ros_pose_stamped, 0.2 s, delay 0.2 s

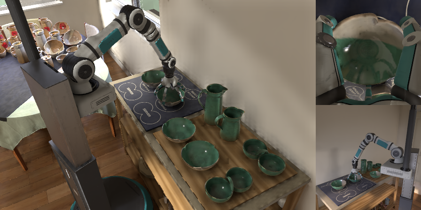R 621 -11 893, 1 -1 -100, -4 100 -1, 158, tips 0 -105 137, 99 -32 137, 59 81 139, -58 82 139, -98 -33 138. Base. Camera -354 -1027 1900, 51 60 -61, 73 -68 -6
pose: {position: {x: 0.6209, y: -0.0106, z: 0.8928}, orientation: {x: -0.022, y: 1.000, z: -0.003, w: 0.003}}
gripper: {position: 0.1581}
thumb: {thumb_x: 0.0000, thumb_y: -0.1047, thumb_z: 0.1366}
index: {index_x: 0.0992, index_y: -0.0319, index_z: 0.1374}
middle: {middle_x: 0.0590, middle_y: 0.0812, middle_z: 0.1392}
ring: {ring_x: -0.0583, ring_y: 0.0815, ring_z: 0.1393}
little: {little_x: -0.0979, little_y: -0.0327, little_z: 0.1379}
base: {forward: 0.0000, left: 0.0000, turn_left: 0.000}

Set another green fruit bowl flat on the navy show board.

pose: {position: {x: 0.6200, y: -0.0109, z: 0.8919}, orientation: {x: -0.022, y: 1.000, z: -0.002, w: 0.004}}
thumb: {thumb_x: 0.0000, thumb_y: -0.1097, thumb_z: 0.1331}
index: {index_x: 0.1045, index_y: -0.0346, index_z: 0.1331}
middle: {middle_x: 0.0651, middle_y: 0.0894, middle_z: 0.1329}
ring: {ring_x: -0.0667, ring_y: 0.0922, ring_z: 0.1317}
little: {little_x: -0.1062, little_y: -0.0351, little_z: 0.1324}
base: {forward: -0.0001, left: -0.0001, turn_left: 0.000}
